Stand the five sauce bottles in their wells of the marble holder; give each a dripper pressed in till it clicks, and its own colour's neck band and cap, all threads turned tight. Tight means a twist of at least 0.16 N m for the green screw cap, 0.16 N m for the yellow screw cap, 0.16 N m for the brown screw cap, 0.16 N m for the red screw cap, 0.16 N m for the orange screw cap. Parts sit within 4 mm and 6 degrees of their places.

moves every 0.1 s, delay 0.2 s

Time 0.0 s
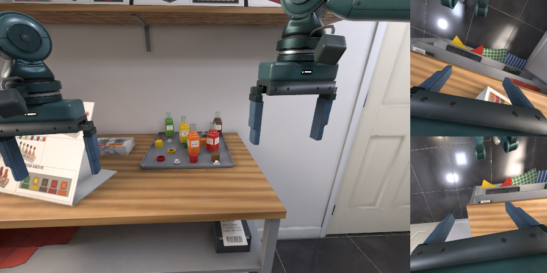C520 R534536329500600499402500482110e590496281 L433550324500600500402500482110e392507261 E490520

hold
R500499500 L500499500
R500495500e500494500 L500495500e500494500
R500489500e500488500 L500488500e500488500
R500483500e500482500 L500483500e500482500
R500479500e500480500 L500479500e500480500
R500474500e499478500 L500474500e501478500
R500474500e499478500 L500474500e501478500
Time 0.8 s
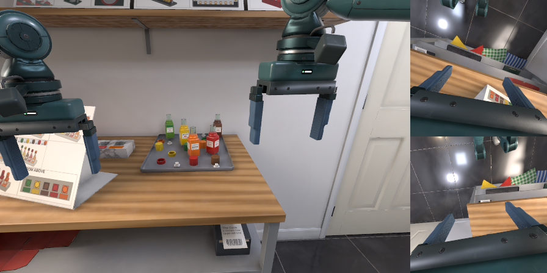C520 R535536329500600499402500482110e590496281 L433550324500600500402500482110e392507261 E490520

R500475500e499478500 L500475500e501478500
R500479500e500479500 L500480500e500479500
R500480500e500479500 L500480500e500479500
R500479500e500479500 L500479500e500479500
R500479500e500479500 L500479500e500479500
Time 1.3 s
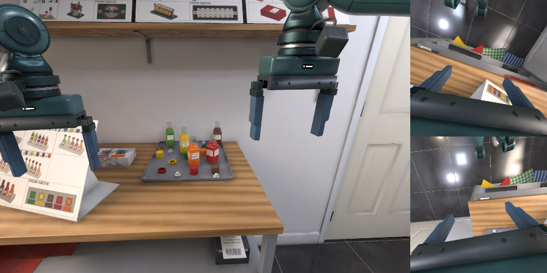C520 R534534329500600499402500482110e589495281 L433548324500600500402500482110e393507261 E490520

R500479500e500479500 L500479500e500479500
R500480500e500479500 L500480500e500479500
R500479500e500479500 L500479500e500479500
R500480500e500479500 L500480500e500479500
R500480500e500479500 L500480500e500479500
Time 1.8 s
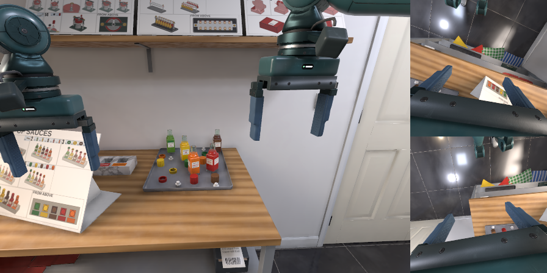C520 R535534329500600499402500482110e589495281 L433548324500600500402500482110e393506261 E490520

R500480500e500479500 L500480500e500479500
R500479500e500479500 L500479500e500479500
R500479500e500479500 L500479500e500479500
R500479500e500479500 L500478500e500479500
R500479500e500479500 L500479500e500479500
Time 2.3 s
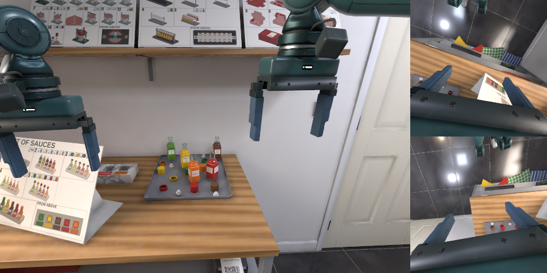C520 R535534329500600499402500482110e589495281 L433548324500600500402500482110e393506261 E490520

R500480500e501479500 L500481500e499480500
R500484500e502480501 L500484500e498480500
R500490500e502485501 L500489500e498485500
R500495500
hold
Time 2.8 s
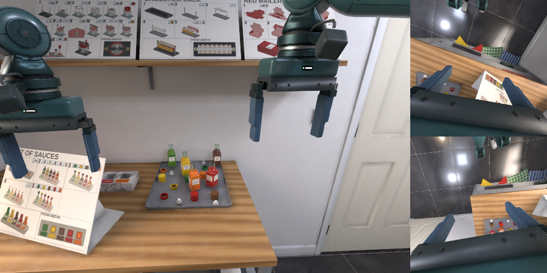C520 R535535329500600499402500482110e589496281 L433549324500600500402500482110e392507261 E490520

hold
hold
hold
hold
R500500501
R499501503501500501500
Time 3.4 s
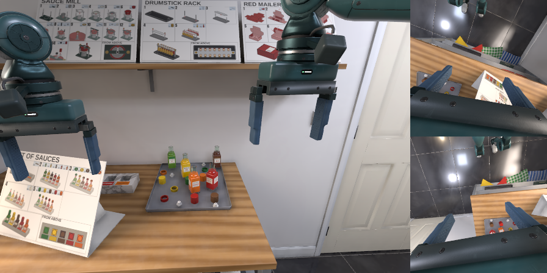C520 R535536329500600499402500482110e590496281 L433550324500600500402500482110e392507261 E490520

R497503507503500501500
R495505510505500502500
R494506514506500503500e503506506
R493506518507501504500e504508508
R491507522509501505500e504509509
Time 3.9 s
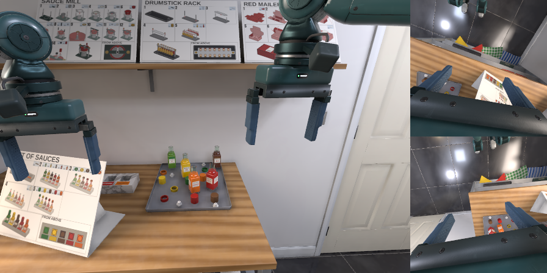C520 R533538332498600504402499482110e590496282 L433550324500600500402500482110e392507261 E490520

R489508525511500506500e504510509
R487507528513500507500e505512510
R485506531514500508500e506514510
R484504533516500510500e507515511
R482502534517499511500e508517511
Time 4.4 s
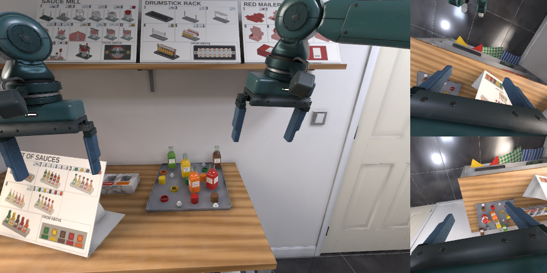C520 R527541345488597523402492481110e592502287 L433550324500600500402500482110e392507261 E490520

R481498535518499513500e508519511
R480495536519498514500e508521511
R480491535521497515500e509522510
R479486533522496517500e510524510
R480480531523496518500e511526509
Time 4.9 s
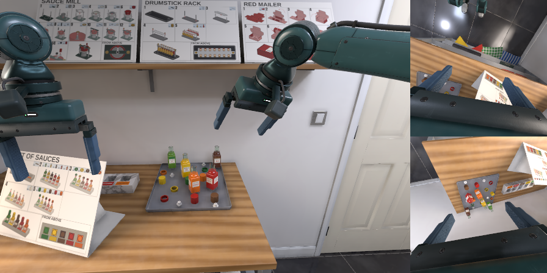C520 R517541363468581550406478475110e595510293 L433550324500600500402500482110e392507261 E490520

R481474527524495519500e511527508
R484469521526494520500e512528506
R487466513526492520500e514529503
R490463505527490519500e513529502
R494461497528489518500e513529500
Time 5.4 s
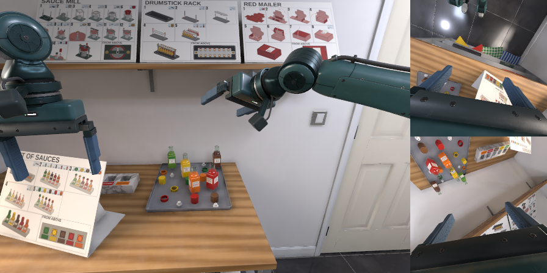C520 R507529377442539571419464454110e600523297 L433550324500600500402500482110e392507261 E490520

R498461488528487517500e514531498
R501464478529485515500e514531496
R504469468529484513500e515530493
R506476458530483510500e514527491
R508485450529482506500e514527489
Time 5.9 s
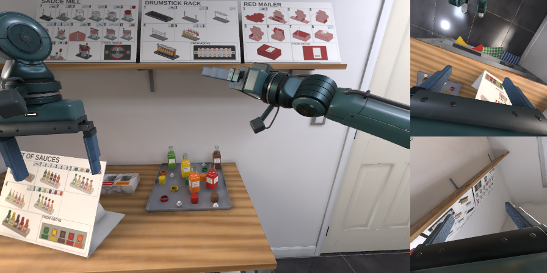C520 R505510371422485561444474421110e607538297 L433550324500600500402500482110e392507261 E490520

R509497445529481501500e514525487
R511512442528480495500e515522484
R514526446526482489500e515519481 Le500502500
R517541456522485483500e516515478 Le499501500
R523555470518489477500e516509475
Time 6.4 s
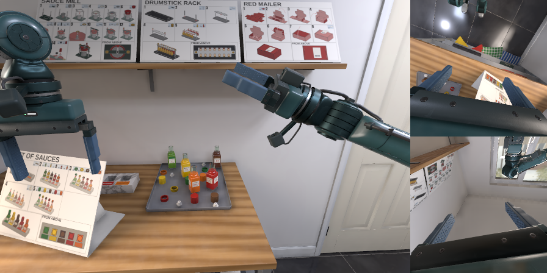C520 R510507344409462517475517405110e614551290 L433550324500600500402500482110e392507261 E490520

R532567488512495473500e516504472
R544574506506503469500e516499469
R560579521501511465500e516495466
R579579531496518464500
R602579538493525464500
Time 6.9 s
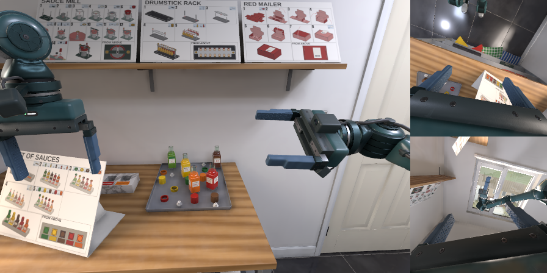C520 R527540336400504503499544410110e623555276 L433550324500600500402500482110e392507262 E490520

R631576538492533465500
R662572531493539465500
R676559514498539467500
R675544497503534468500e504487462
R661529482506528469500e502492469
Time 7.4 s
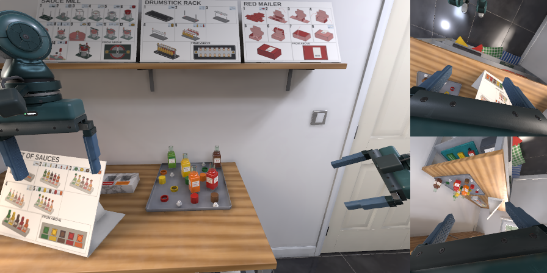C520 R592578353435562545477540411110e630550256 L433550324500600500402500482110e392507262 E490520

R651518470507523469500
R640511457506518468500
R628505446502514466500
R614500438497510465500
R600496433491506466500e499498488
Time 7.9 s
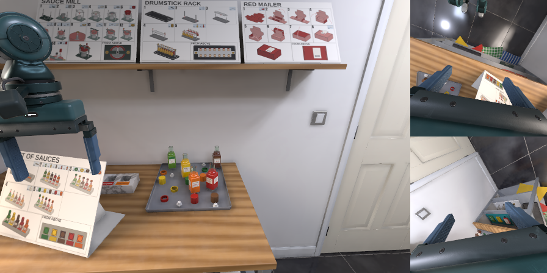C520 R670591339497574567471563428110e631545240 L433550324500600500402500482110e392507262 E490520

R582495433485501468500e500502492
R563496438480496472500e501502497
R542498450477493479500e500499502
R527499463478493485500e500501504
R517501473479493490500e500502507
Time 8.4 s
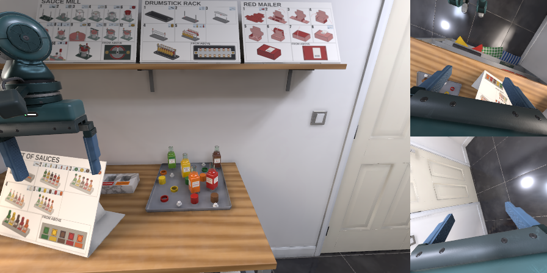C519 R713589306540577549504552415110e630545235 L433550324500600500402500482110e392507262 E490520

R510502479481494493500e501503507
R506502482483494495500e501502506
R505501484485495497500e499503506
R503500487488496498500e501501506
R502501489490497499500e500500505
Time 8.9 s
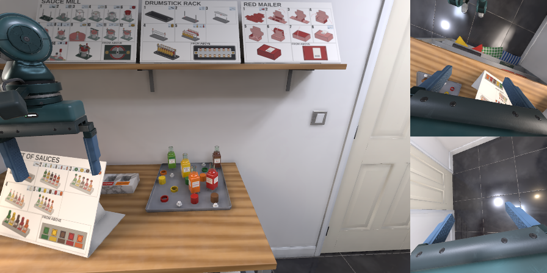C520 R720590292547584527520519404110e631546237 L433550324500600500402500482110e392508262 E490520

R502500490491498499500e500500505
R501500493492499499500e500503504
R500500494494499499500e500501501
R500500497497499500500
hold
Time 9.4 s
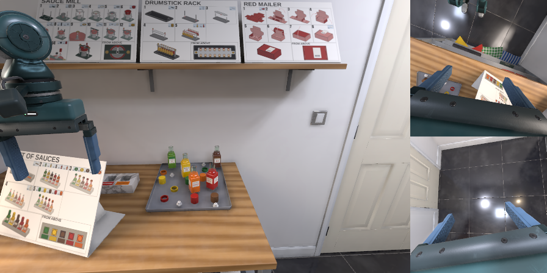C520 R721589287548586514525502403110e631546240 L433550324500600500402500482110e392508262 E490520

hold
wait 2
R500500500 B502501504
B507503511
B512505521
B518507530
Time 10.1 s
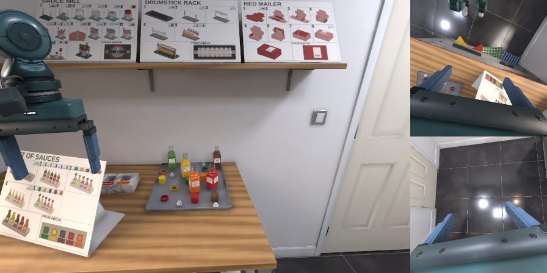C519 R721589287548587513525501403110e631545240 L433550324500600500402500482110e392507262 E490520

B523509540
B527512548
B531514555
B535516561
B539518568
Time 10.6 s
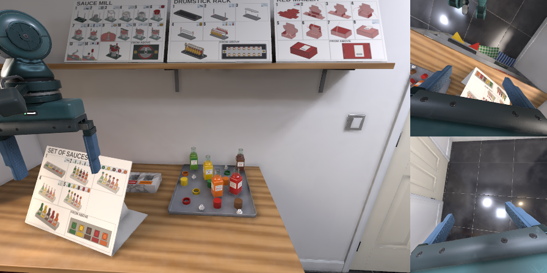C519 R721589287548587513526501403110e631545240 L433550324500600500402500482110e392507262 E490520

B541519574
B543520578
B546521582
B547523584
B548523585
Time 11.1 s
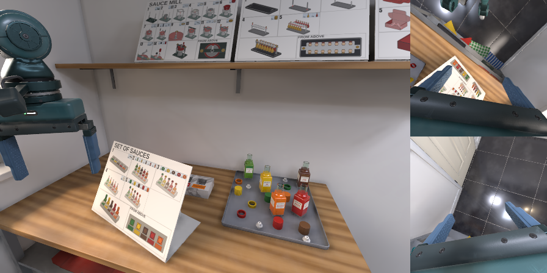C520 R721589287548587513525501403110e631545240 L433550324500600500402500482110e392507262 E490520

B548523585
B547522585
B547523584
B545522581
B544520578
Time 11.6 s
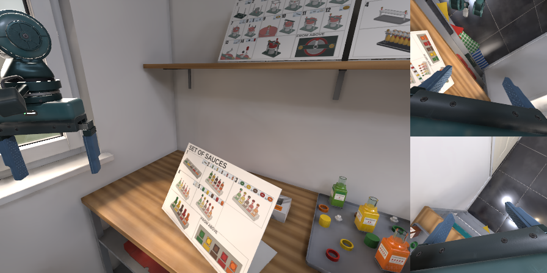C520 R721589286548587513525500403110e631545240 L433550324500600500402500482110e392507262 E490520

B540518572
B538517567
B534516560
B531514554
B526511546
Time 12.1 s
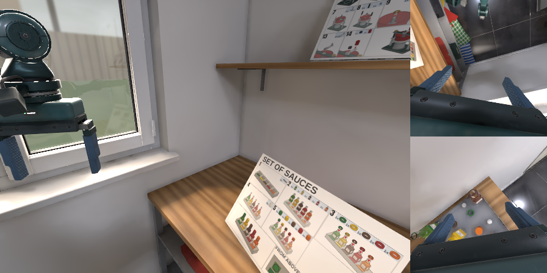C520 R721589286548587513525500403110e631545240 L433550324500600500402500482110e392507261 E490520

B521509537
R501501499500500500500 B516507529
B511504520
B506502510
hold
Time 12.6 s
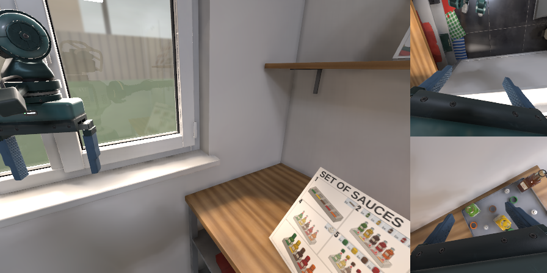C520 R721589286548587513525500403110e631545240 L433550324500600500402500482110e392507261 E490520

hold
hold
R500500500
hold
hold
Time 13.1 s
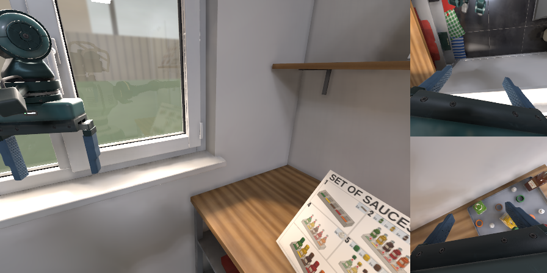C519 R721589287548587513525500403110e631545240 L433550324500600500402500482110e392507262 E490520

hold
E491502
R500500500 E469508
E437516
E403524
E374531
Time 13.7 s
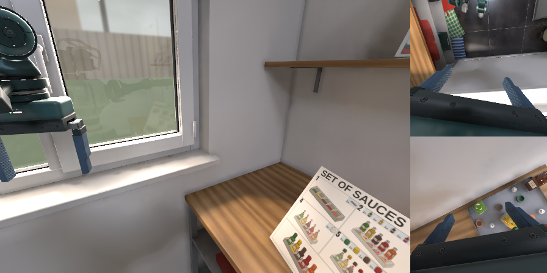C520 R717589300547587516531500405110e630545248 L427549320500600500403500476110e390507255 E486521

E355535
E349537
E357535
E376531
E406523
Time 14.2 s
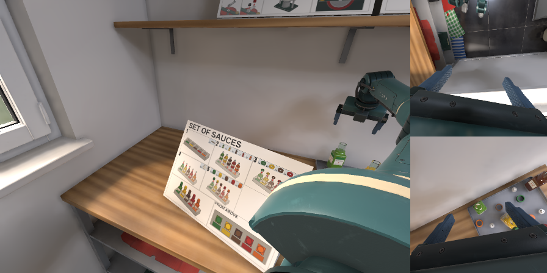C530 R624585420527587542584500445110e588541326 L385545256500600500439500421110e396503182 E448530

E442514
hold
hold
hold
hold
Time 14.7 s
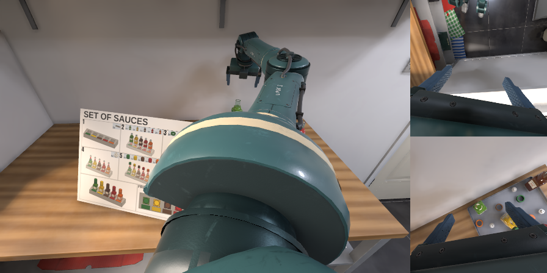C536 R538582455509587549598500482110e542539353 L382543209500600500475500403110e422501145 E425536

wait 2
R499509502503501499460
R498518503506503498460
R497528505508504498460
R497532505510504498460
R497530504509503499460
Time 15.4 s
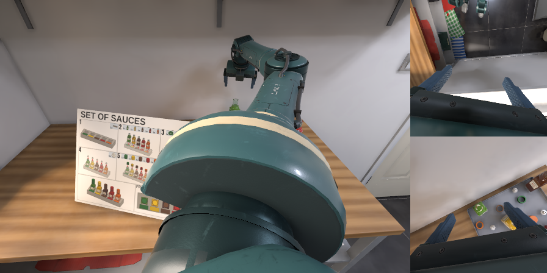C536 R536586456511584553598499481100e542539353 L382543208500600500475500403110e422501145 E424536

R498523503507502499460
R499512502
R499504500
hold
hold
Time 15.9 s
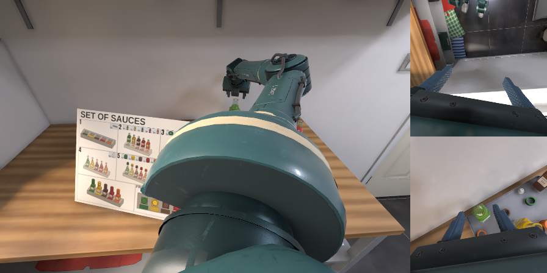C536 R535599457515577562597500476055e544540352 L382543208500600500475500403110e422501145 E424536

R501502505
R502505510
R501509510
R501511507
R500512503
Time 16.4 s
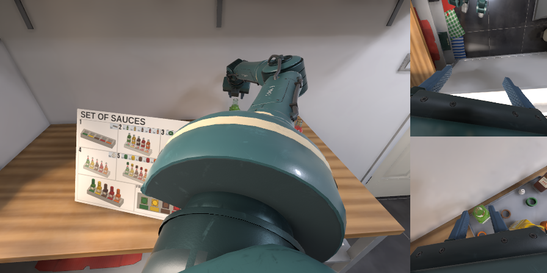C536 R535600459515577562597500476042e541541353 L382543208500600500475500403110e422501145 E424536

R500513501
R500513500
R500511500
R500507500
hold
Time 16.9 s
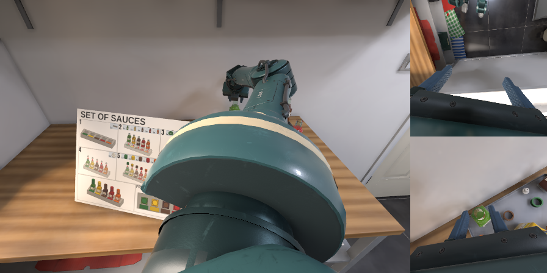C536 R535606461515577562597500476042e537543355 L382543208500600500475500403110e422501145 E424536

hold
hold
R500500500500500500474
hold
hold
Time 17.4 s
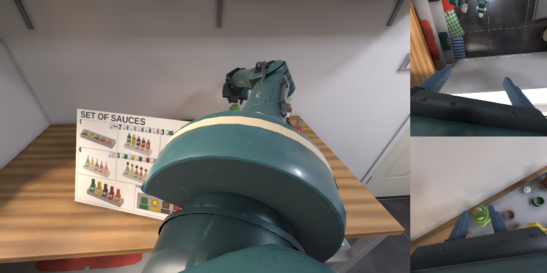C536 R535608461515577562597500476042e537544356 L382543208500600500475500403110e422501145 E424536

hold
hold
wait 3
R500490500
R499480500
R496475498500498500500
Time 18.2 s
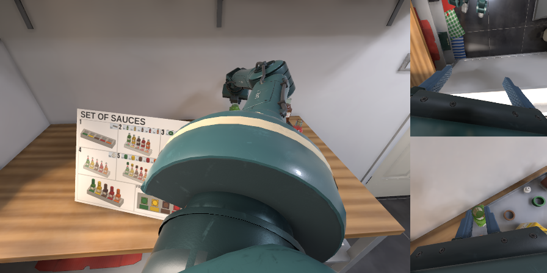C536 R535608461515577562597500476025e537544356 L382543208500600500475500403110e422501145 E424536

R488475495501495500500e515495493
R474479490501491500500
R460484486501487500500
R449489482500484500500
R445491480500483500500
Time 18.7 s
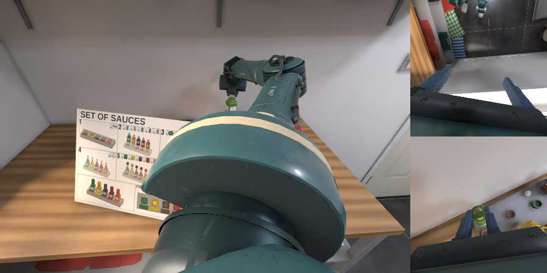C536 R528597458510577564599500485025e542541353 L382543208500600500475500403110e422501145 E424536

R443492479500483500500
R444492478500483500500
R444492478500482501500e500504501
R444492478500482501500
R443493478500483500500
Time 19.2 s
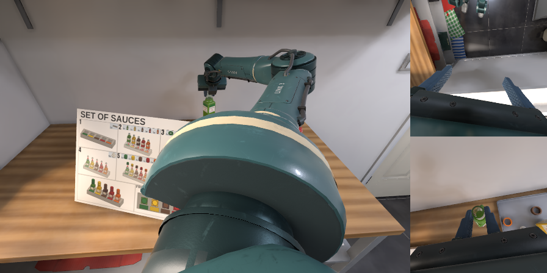C536 R500593447491577563599499515025e545538351 L382543208500600500475500403110e422501145 E424536

R443493478500483500500
R444493478500483500500
R444492477500483500500
R445492477500483500500
R445492477500483501500
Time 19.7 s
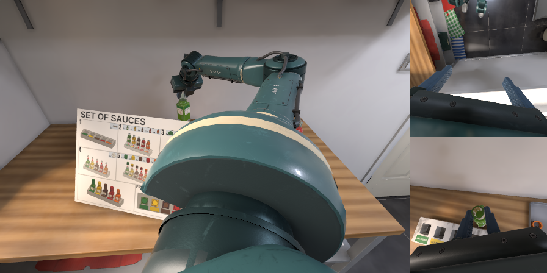C536 R471589436472577557589499545025e542540353 L382543208500600500475500403110e422501145 E424536

R444493477500483501500
R444493477500483501500
R445492477501483500500
R446492477501483500500
R446493476500483501500
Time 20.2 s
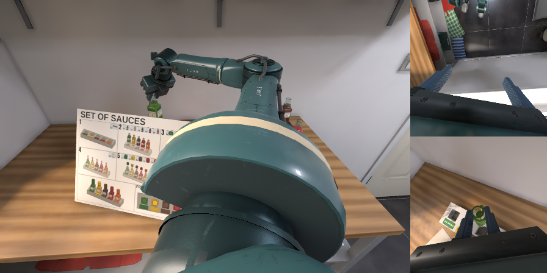C536 R442586424455577545572500570025e531543358 L382543208500600500475500403110e422501145 E424536

R446495477500483501500
R452499479500485500500
R461505482500487500500
R477510489500492501500
R491513496
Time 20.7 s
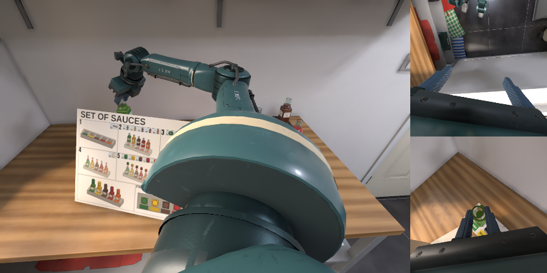C536 R415584413444577531549500587025e514548361 L382543208500600500475500403110e422501145 E424536

R499509500501499500500
hold
R500500499500500500500
hold
R501500500
R502505500500500501500
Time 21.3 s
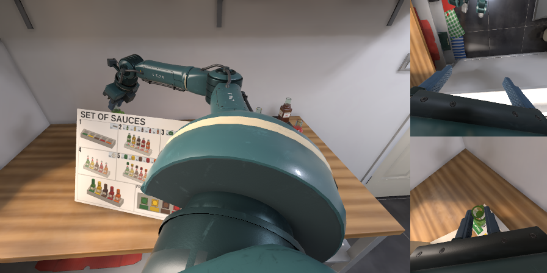C536 R411589411442577528544500590025e509549361 L382543208500600500475500403110e422501145 E424536

R502511500
R502514500499500501500
R501512500
R501507500
hold
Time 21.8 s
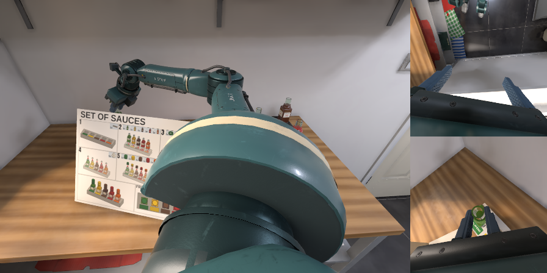C536 R411593411442576527544501590025e510550361 L382543208500600500475500403110e422501145 E424536

hold
hold
R500500500
R500503500500498501500
R500505499
R500505500
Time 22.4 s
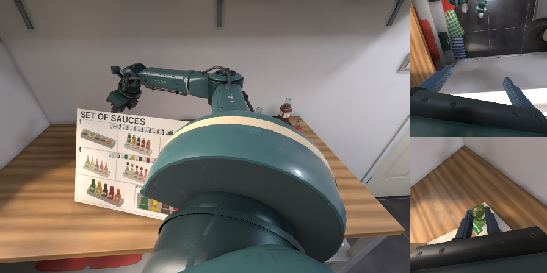C536 R412595411441576527544502590025e510550361 L382543208500600500475500403110e422501145 E424536

R500504500
R500505500
R500505499
R500505499
R500505499
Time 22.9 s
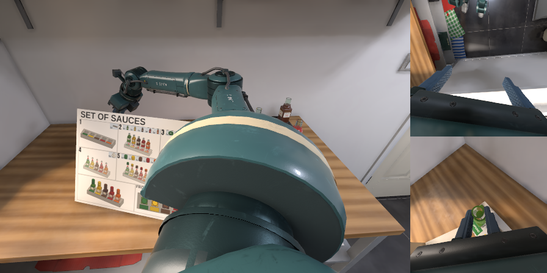C536 R412598411440576526542502591025e510551361 L382543208500600500475500403110e422501145 E424536

R500505500
R500505500
R500505500
R501505500
R501505500
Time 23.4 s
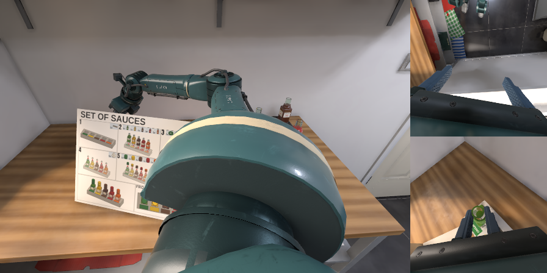C536 R411601411440576526542502591025e510551361 L382543208500600500475500403110e422501145 E424536

R501505500
R500505500
R500504500
R500504499
R501505500e499497501
